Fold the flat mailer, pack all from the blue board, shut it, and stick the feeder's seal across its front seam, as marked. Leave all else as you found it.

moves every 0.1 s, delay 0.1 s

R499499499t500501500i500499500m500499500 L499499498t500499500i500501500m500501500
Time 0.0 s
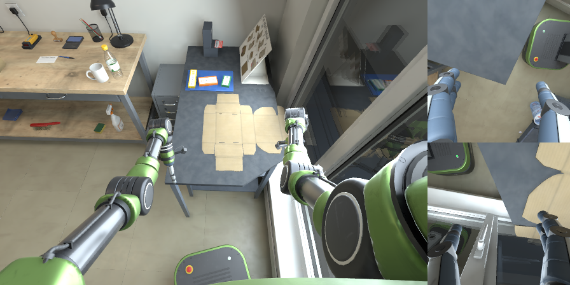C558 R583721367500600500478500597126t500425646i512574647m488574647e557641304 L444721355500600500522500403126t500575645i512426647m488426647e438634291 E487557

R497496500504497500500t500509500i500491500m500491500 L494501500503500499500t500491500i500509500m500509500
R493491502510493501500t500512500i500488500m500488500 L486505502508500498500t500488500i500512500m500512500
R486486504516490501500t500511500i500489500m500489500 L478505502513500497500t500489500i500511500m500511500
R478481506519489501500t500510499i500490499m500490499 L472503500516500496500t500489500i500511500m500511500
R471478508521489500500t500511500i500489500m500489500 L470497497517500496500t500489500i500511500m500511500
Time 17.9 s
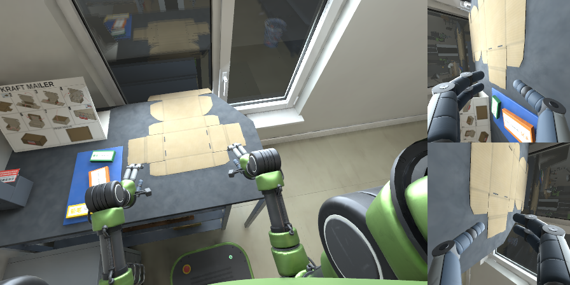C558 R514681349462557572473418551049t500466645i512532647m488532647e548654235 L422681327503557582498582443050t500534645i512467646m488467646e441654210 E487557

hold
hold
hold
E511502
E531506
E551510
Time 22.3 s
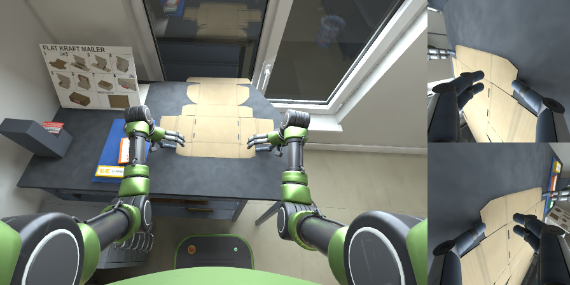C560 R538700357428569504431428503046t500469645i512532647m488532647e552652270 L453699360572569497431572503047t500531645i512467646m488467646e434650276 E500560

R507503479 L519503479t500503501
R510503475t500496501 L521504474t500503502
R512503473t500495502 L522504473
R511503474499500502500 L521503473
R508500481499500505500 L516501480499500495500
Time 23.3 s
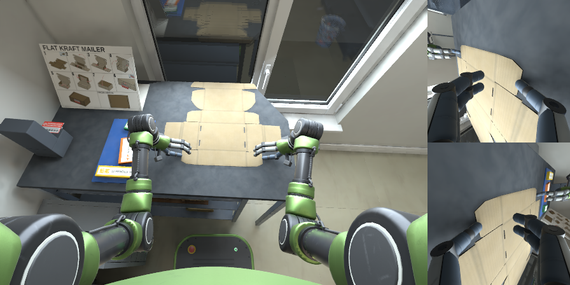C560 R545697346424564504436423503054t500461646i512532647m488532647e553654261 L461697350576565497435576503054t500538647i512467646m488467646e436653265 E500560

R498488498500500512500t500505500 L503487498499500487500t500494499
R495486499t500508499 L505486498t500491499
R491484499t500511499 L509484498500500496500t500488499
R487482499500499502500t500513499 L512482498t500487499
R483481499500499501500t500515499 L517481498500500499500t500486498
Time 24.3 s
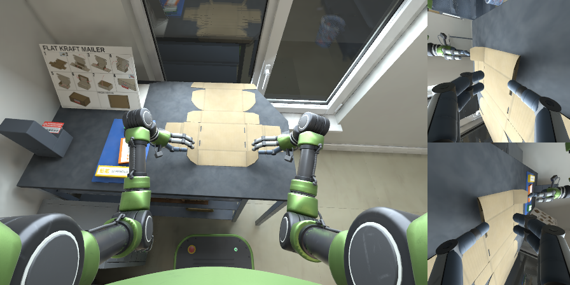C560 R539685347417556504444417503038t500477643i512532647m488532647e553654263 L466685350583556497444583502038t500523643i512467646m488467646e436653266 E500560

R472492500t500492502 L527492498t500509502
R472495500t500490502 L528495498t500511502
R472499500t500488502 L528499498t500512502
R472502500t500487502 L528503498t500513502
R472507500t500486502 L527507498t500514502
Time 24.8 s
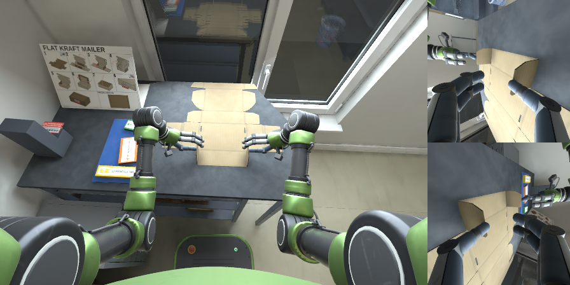C560 R529682347416555504445416502040t500475644i512532647m488532647e551654262 L477682349584555496445584502041t500525644i512467646m488467646e438653266 E500560

R473510500t500485502 L526511498t500515502
R475514499t500484502 L524514498t500517502
R478516499 L522516498t500513501
R482517499501500499500 L518517498501500501500t500506501
R486520499t500499500 L514520498501500502500t500502501
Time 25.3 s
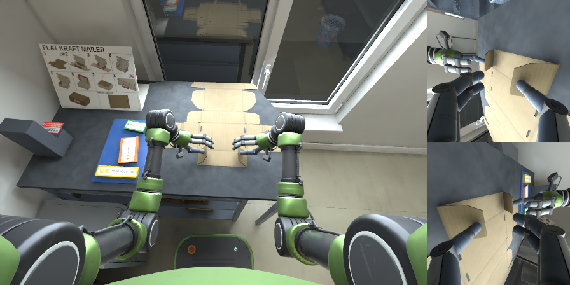C560 R519686347416555503446416503055t500460646i512532647m488532647e549654260 L486686348584554496446584502057t500541646i512467646m488467646e440653265 E500560

R491522499500500497500t500501500 L509522498t500499500
R495523499t500503500 L505523499500500503500t500497500
R498521499t500503500 L502521499t500496499
R499517499t500503500 L500517499t500496500
R500511499t500503499 L500511499t500496499
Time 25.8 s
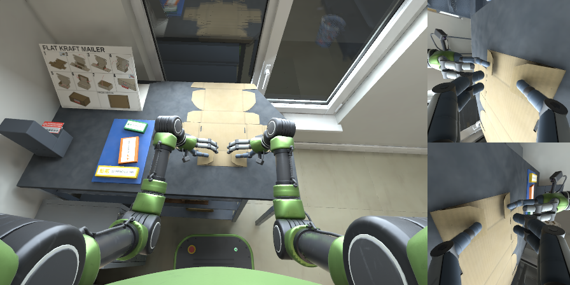C560 R515694347418557503443418503053t500462646i512532647m488532647e548654260 L490694348582557496443582502055t500539646i512467646m488467646e441653264 E500560

R501504499 L499504499t500498500
R504489499 L496489499
R510472499500500500500 L490472499
R524459499500500499500 L476459500500500500500t500502501
R537454497500500498500t500498501 L463454500500500501500
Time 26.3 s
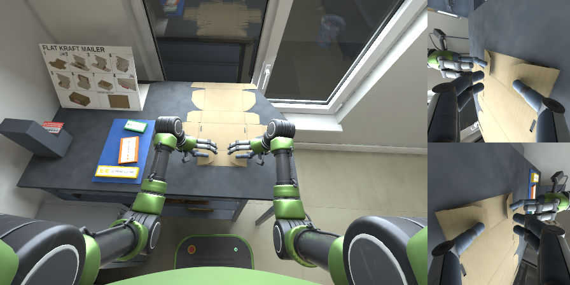C560 R516694347418557503443418503049t500466645i512532647m488532647e549654259 L489694348582558496442582502049t500533645i512467646m488467646e441653264 E500560

R545458497t500499501 L455458501
R548466497t500501500 L452466502500500501500
R553480502502499498500t500501500 L447480507501499501500t500500499
R559493507503499498500 L443493513501498501500
R562505516503499496500 L443504524501497501500
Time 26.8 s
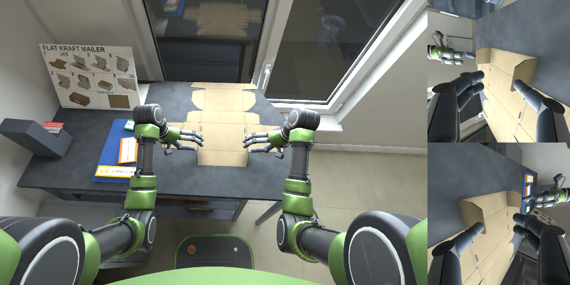C560 R532679347419559504442419502049t500465646i512532647m488532647e552654263 L473679349581559497442581502050t500535646i512467646m488467646e438653267 E500560

R561513523501498495500 L446512534500497502500
R558518532500499494500 L449516542500499504500
R555520537498500494500 L451518545500500505500
R553519542498501494500 L451519545499501507500
R550518543499501495500 L451520543499501508500
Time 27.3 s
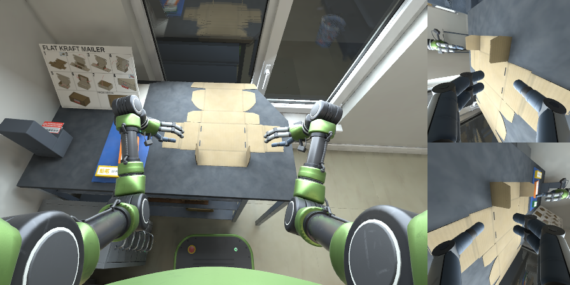C560 R555684356422563503437422500049t500466646i512532647m488532647e559650274 L452683362579561499439579501050t500535645i512467646m488467646e432649278 E500560

R543519539499501495500 L456521537500501509500
R534522533500501495500 L464523530501501508500
R522523523500501495500 L475523520501501506500
R513521513500501495500 L485522512501501504500
R506515506 L493515505
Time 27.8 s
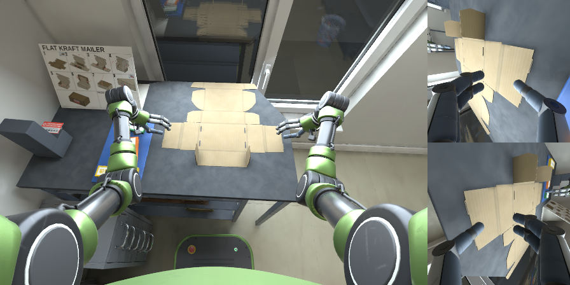C560 R571692370426567502433426502049t500466646i512532647m488532647e567641289 L436692376573568497432574502050t500535645i512467646m488467646e426641292 E500560

hold
L499503500
hold
hold
hold
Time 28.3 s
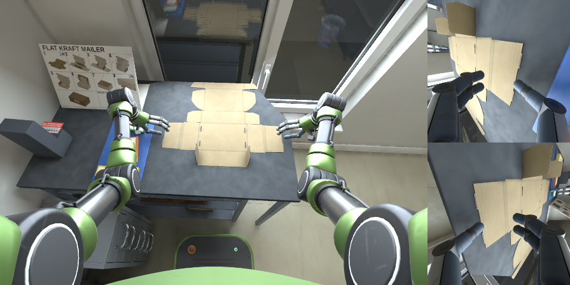C560 R573696372428569503431428503049t500466646i512532647m488532647e568640290 L435696378572569497431572503050t500535645i512467646m488467646e426640294 E500560

R500507500 L501506500
R500513500 L503512501
R498513500 L505513500
R496508500 L506509500
R491504500 L509504499
R487503498 L512503497t500502501
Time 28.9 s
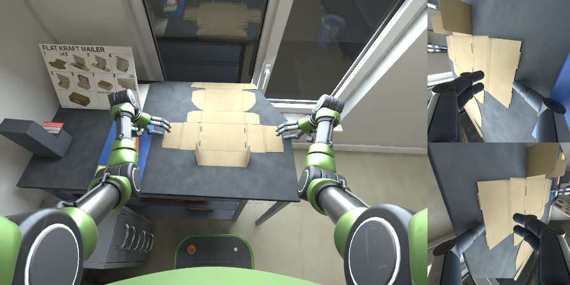C560 R573699372428570503431428503047t500468645i512532647m488532647e568640291 L436699378572569497431572503048t500532645i512467646m488467646e426640295 E500560

R485502492t500496501 L509503490
R487502483t500495501 L503502483t500504501
R486503476t500496501 L500503475t500503501
R486504471t500497501 L498503470t500503502
R486504469t500497501 L497504469t500503502
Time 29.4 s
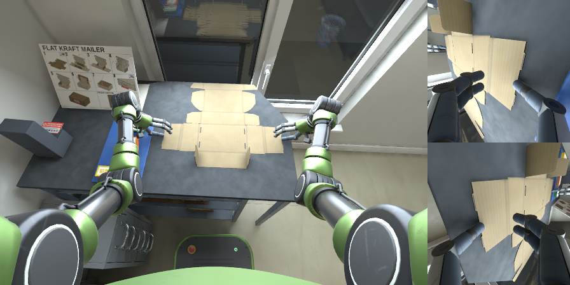C560 R570699370429571504429429502049t500466645i512532647m488532647e565643287 L437699376571570498430571503049t500533645i512467646m488467646e427642291 E500560

R487504470499500503500 L497503470499501498500
R490501477499500506500 L499501477499501495500
R493497485499500509500 L500497485498501492500t500503501
R495494492499500512500 L501494492498501489500
R497492496499500514500t500500501 L501492495498500487500
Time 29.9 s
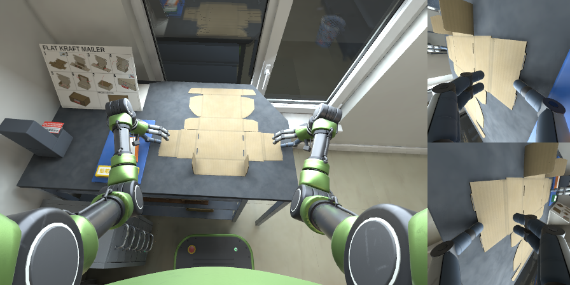C560 R568698362428569504431428502051t500464645i512532647m488532647e563647280 L435698367572569498431573504051t500535646i512467646m488467646e427646284 E500560

R498490497500500515500t500502501 L501490497499500485500
R498489497500500515500t500505501 L501489497499500485500t500497500
R497487497500500512500t500508500 L502487498500500488500t500493500
R495487498t500510499 L504487498500500491500t500490499
R492486498500499506500t500512499 L507486497t500488499
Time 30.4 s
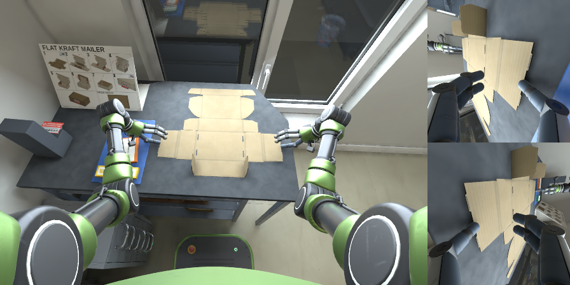C560 R568695360418557504443418503058t500457647i512532647m488532647e566646280 L434694366582557497443582503059t500543646i512467646m488467646e424645285 E500560

R489485499t500514499 L510485497t500486499
R486485499t500515499 L514485497t500485499
R483485499t500515498 L516485497t500485499
R480485499t500514498 L519486497t500486499
R478487499t500511499 L522487497t500489499
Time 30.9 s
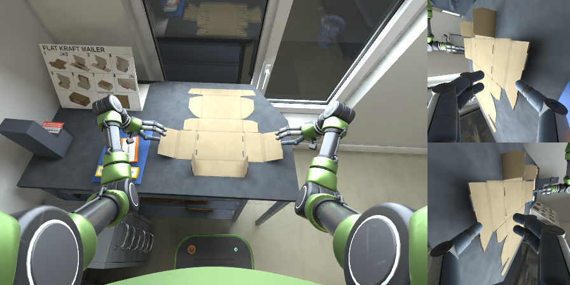C560 R567688361417555504445417503050t500465645i512532647m488532647e566646281 L435688367583555497445583503051t500535645i512467646m488467646e424645285 E500560

R477488499t500504501 L523488497
R478488499t500498502 L522489497t500502501
R479489499t500493503 L521489497t500506502
R484490499500500501500t500490503 L516490497t500509503
R506492498t500488503 L494492499t500511503
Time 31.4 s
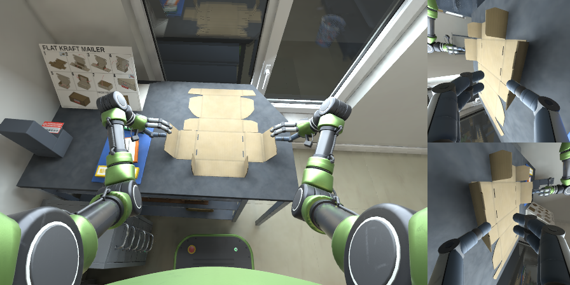C560 R559683361416553504447415502037t500478644i512532647m488532647e564647280 L442683366584554497446584503038t500522643i512467646m488467646e427646284 E500560

R525495500t500488502 L474495502499500500500t500512502
R520500513500500498500t500489501 L481499514499499502500t500511501
R500503529501500496500t500496500 L502501528499498506500t500504500
R479508542500500493500t500500499 L525507539498499509500t500500499
R468513549499501491500 L535512546498500512500
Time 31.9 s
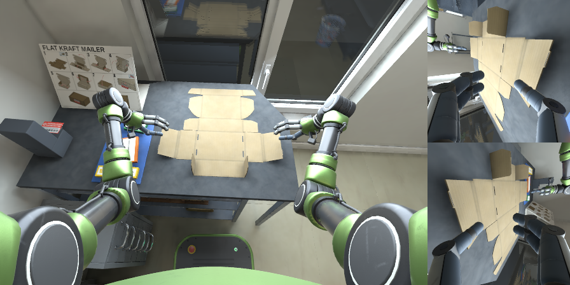C560 R563682364416554504446416502051t500464646i512532647m488532647e566645283 L439681369584555497445584501052t500536646i512467646m488467646e425644287 E500560

R465516551498501489500 L538517548499500513500
R464518550499501488500 L538520547500501513500t500499500
R468521543500500488500 L534523540502501511500
R473523533501500490500 L528524531503501508500
R482523521 L519524520
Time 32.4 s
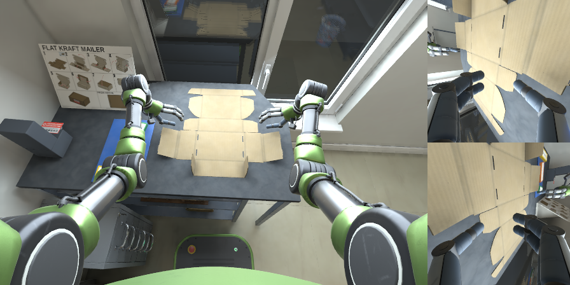C560 R551688383424565503435424504049t500466645i512532647m488532647e561637297 L453688386574567495433574500050t500534645i512467646m488467646e431634302 E500560

R490521511501500496500 L511521510503500501500
R495515504 L505515504502500500500
hold
hold
R500500499
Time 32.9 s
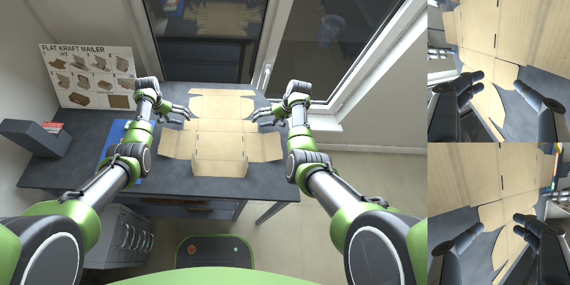C560 R546696388428569503431428503049t500466645i512532647m488532647e559633302 L458696392572569497431572503050t500534645i512467646m488467646e434630307 E500560

hold
hold
R500506499 L501506499
R499512499 L502512499
R498513499 L504513499
R495509500 L505509499
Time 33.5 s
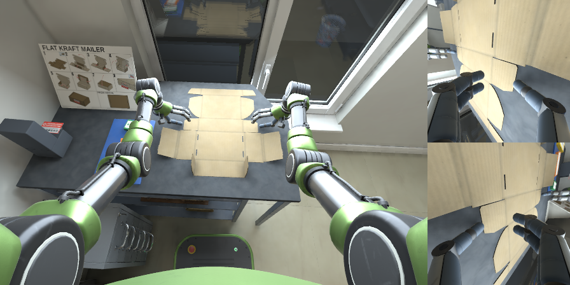C560 R546698388428569503431428503049t500466645i512532647m488532647e559633303 L458698392572569497431572503050t500534645i512467646m488467646e434630308 E500560

R492504500 L508504499
R488503499 L511503498t500503501
R489502499t500496501 L510502498t500504501
R492501499500500501500 L508501498t500505501
R494499499500500504500t500496502 L506499498499500496500t500505501
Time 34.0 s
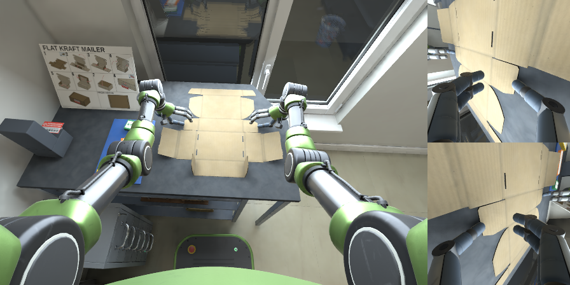C560 R544699390429570504430429503048t500467645i512532647m488532647e558633304 L460699393571570497430571503048t500532645i512467646m488467646e435629310 E500560

R496496499500500508500 L504496499499501493500
R497494499500499511500 L503494499499501489500
R498492499500499513500 L502492498499501487500t500502501
R498490498501500515500 L501490498500500485500t500500501
R498488498501500516500t500502500 L501488498500500484500t500498501
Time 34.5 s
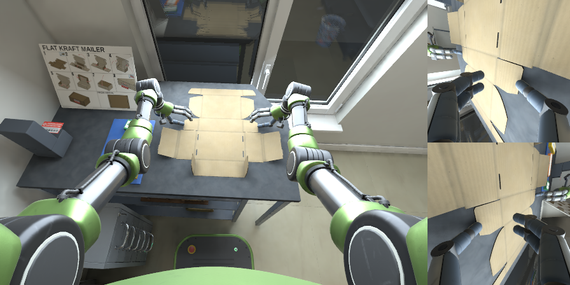C560 R544697389423563503437423503054t500461646i512532647m488532647e560632304 L460697393577563496437577503055t500539646i512467646m488467646e434628310 E500560

R497487498t500505500 L502486498t500495501
R494485498t500509499 L505485498500500492500t500492500
R490484498t500511499 L509483497500500496500t500489500
R487482498500500502500t500512499 L513482497500500498500t500487499
R482481498500499501500t500513499 L517481497500500499500t500486499
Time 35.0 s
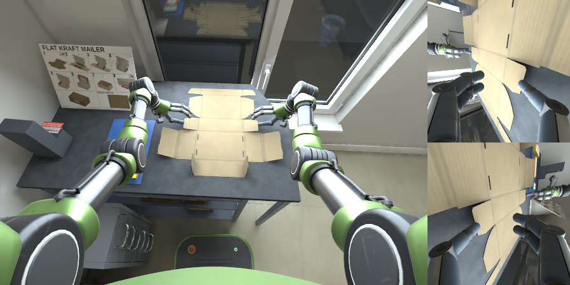C560 R544692389417555504445417503056t500459646i512532647m488532647e562632304 L460692393583555497445583502058t500543646i512467646m488467646e431628310 E500560

R478482498t500513499 L521481497t500485499
R474483498t500511499 L526483497t500486499
R472487499 L528486497
R472489499t500499501 L529489497
R472490499t500494502 L528490497t500505501
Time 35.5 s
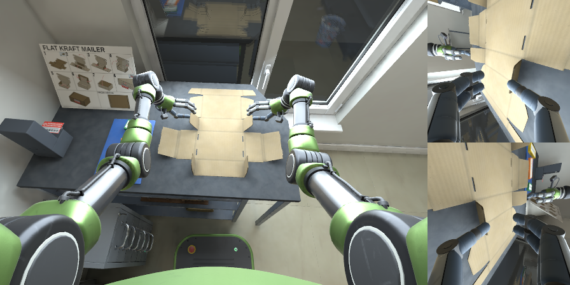C560 R538685390417556504444417502038t500477643i512532647m488532647e559633303 L467685393583556497444583502038t500522644i512467646m488467646e434630308 E500560

R471492499t500491503 L528492497t500508502
R471495499t500489503 L528495497t500511502
R471500499t500488502 L528499497t500512502
R471504499t500487502 L528503497t500513502
R472508499t500486502 L528507497t500514502
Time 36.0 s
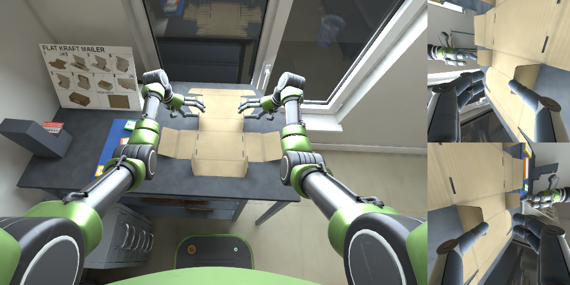C560 R527682390416555504445416502041t500474645i512532647m488532647e555634302 L477682392584555497446584503042t500526644i512467646m488467646e438631307 E500560

R473512499t500485502 L527511497t500515502
R476515498t500484501 L524515497t500516502
R478517499 L521517498t500513501
R482517499500500499500 L518517498500500501500
R486519498500500498500t500499500 L514519497500500502500t500502500
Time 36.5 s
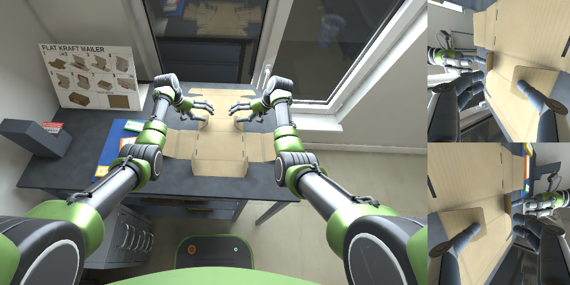C560 R518687390416554503446416502056t500459646i512532647m488532647e551635302 L487687391584554496446584502057t500541646i512467646m488467646e442631306 E500560

R490521498t500502500 L509521497501500503500t500499500
R494522499500500497500t500503500 L505522498t500497499
R498520499t500504500 L502521499500500502500t500496499
R500517499t500504500 L500517499t500496499
R500511499t500504500 L499511499500500501500t500497500
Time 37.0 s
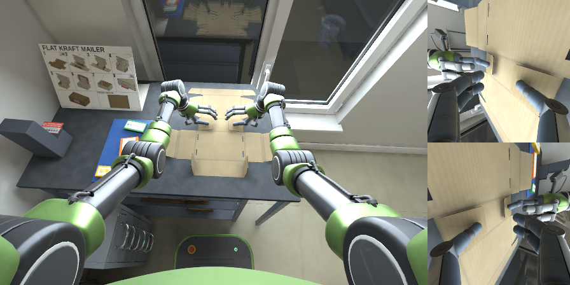C560 R515695390418557503443418503053t500462646i512532647m488532647e549634303 L490695391582557496443582502053t500538645i512467646m488467646e445629308 E500560

R501504498 L499503498t500499501
R504489498 L496488498
R510472498 L490472499
R524459498500500499500 L476459500500500501500
R537454497t500498500 L462454500t500502500
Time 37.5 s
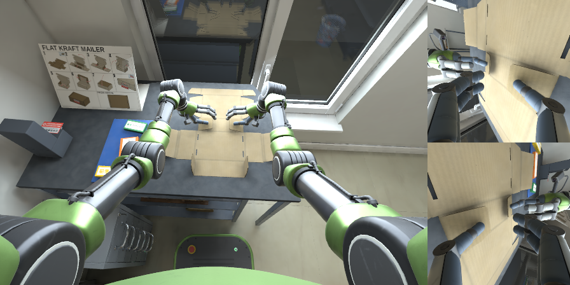C560 R517692390418557503443418503048t500467646i512532647m488532647e549634302 L488692391582557497443582502050t500534646i512467646m488467646e444630308 E500560

R545457496500500499500 L455458499t500501500
R543462496501499499500t500499500 L454463497t500504500i500496500m500496500
R525465493507492497500t500501500 L467467484501496499500t500508500i500491500m500491500
R504466488513484495500t500501500 L481470467503493497500
R482475480519478493500 L494476449505491496500
